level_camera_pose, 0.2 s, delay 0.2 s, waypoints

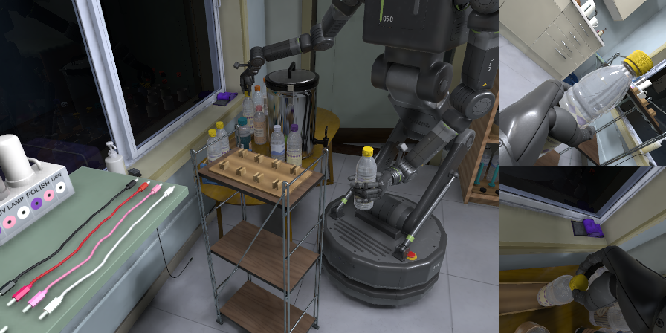R -48 595 1761, 1 100 0, -46 1 89, 22, tips 15 28 124, 23 65 126, 5 65 125, -10 40 61, -21 39 55. L 306 666 989, -100 1 9, 9 3 100, 27, tips 16 -21 124, 24 -75 128, 4 -51 115, -12 -51 117, -28 -91 108. Base. Camera 1278, -3 51 86, 100 6 0
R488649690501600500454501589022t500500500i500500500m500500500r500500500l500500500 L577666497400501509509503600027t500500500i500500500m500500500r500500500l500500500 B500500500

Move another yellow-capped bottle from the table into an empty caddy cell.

R486631685500600500443500582008t503531487i498481494m500484493r500501497l500501497 L577667497400502509509503600011t501491499i500502500m500503498r500503499l500499500
